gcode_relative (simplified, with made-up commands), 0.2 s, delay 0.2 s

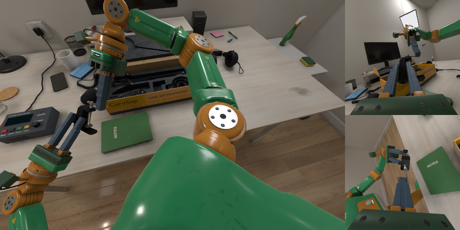R 368 -139 232, -3 70 -71, 16 -70 -69, 0. L 421 -77 202, 7 -95 31, -99 -11 -12, 22. Camera 88 -61 515, 27 -46 -85, -86 -51 0

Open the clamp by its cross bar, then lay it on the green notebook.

T1 G91 G1 X33.1 Y3.8 Z1.5
T2 G91 G1 X0.9 Y0.4 Z-0.4 A0.0 B0.0 C0.0 S0.2
